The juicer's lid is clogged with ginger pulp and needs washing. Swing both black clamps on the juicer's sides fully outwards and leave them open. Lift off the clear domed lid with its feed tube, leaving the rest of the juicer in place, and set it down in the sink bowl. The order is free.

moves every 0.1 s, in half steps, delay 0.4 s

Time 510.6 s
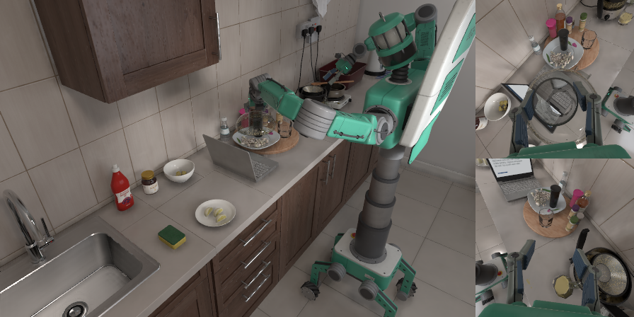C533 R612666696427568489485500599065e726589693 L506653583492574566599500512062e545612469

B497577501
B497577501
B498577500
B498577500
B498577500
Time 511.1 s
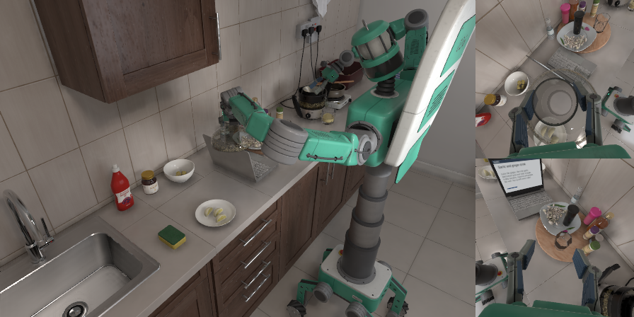C533 R586666664427568489485500599065e700589661 L480654551492574566599500512062e519612437

B498576500
B497574500
B497572501
B498571501
B498569500
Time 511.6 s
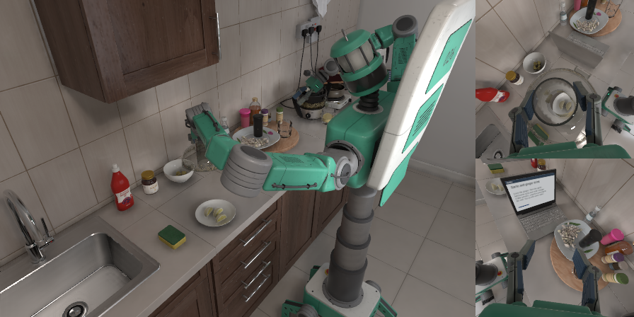C533 R562666636427568489485500599065e679589636 L456654523492574566599500512062e498612412

B498567500
B498565500
B498563500
B498560500
B498557501
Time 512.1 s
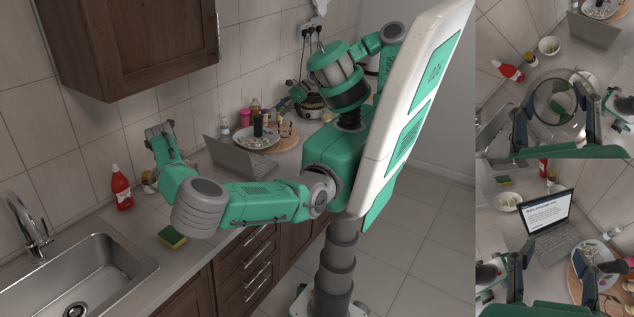C533 R538666606427568489485500599065e655589606 L432654493492574566599500512062e474612382

B498554501
B498550500
B499547500
B499543500
B499540500
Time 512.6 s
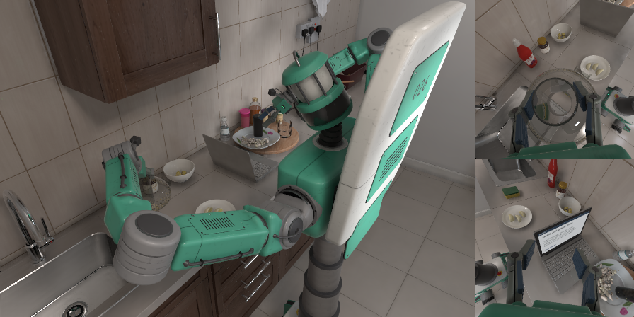C533 R517666581427568489484500599065e634589581 L412654467492574566599500513062e453612356

B499536500
B499532500
B499527500
B499523500
B499519500
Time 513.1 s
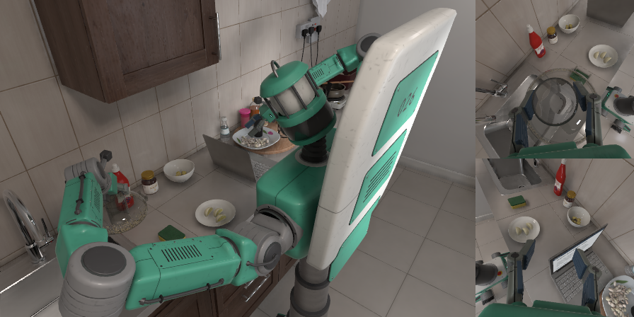C533 R501666561427568489484500599065e616589559 L396654448492574566599500512062e436611335

B499515500
B500510500
B500506500
hold
hold
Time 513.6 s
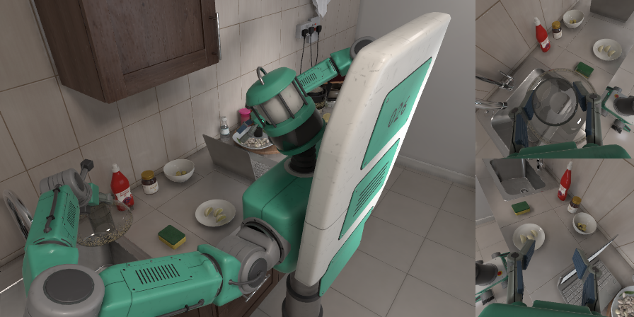C533 R494666552427568489484500599065e610589551 L389654439492574566599500512062e429611327

hold
hold
hold
hold
L483534509
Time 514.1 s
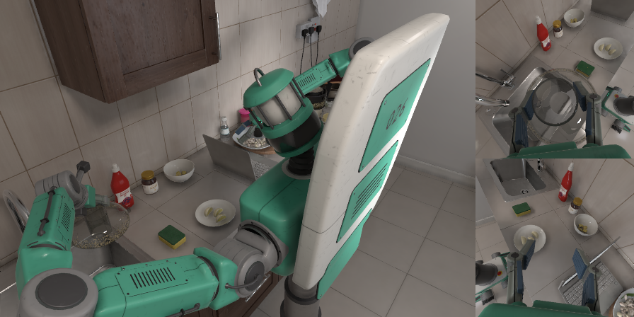C533 R493666551427568489484500599065e608589549 L388654438492574566599500512062e427611324

L465570524
L457588532e461510547
L455588532e460516549
L456586530e460520551
L458584529500498502500e458524554
